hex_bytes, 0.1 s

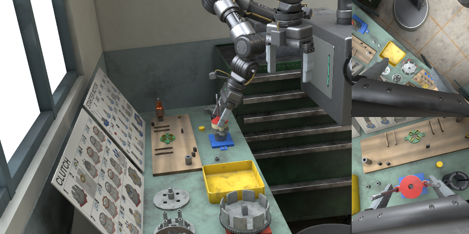R 94 594 1374, -49 87 -2, -6 -1 100, 95. L 254 330 1013, 0 100 0, 53 0 -85, 110. Base. Camera 1490, -4 39 92, 99 10 0

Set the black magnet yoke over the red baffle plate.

80B7FE7C58077FF7F4223800800800800800800000800800800
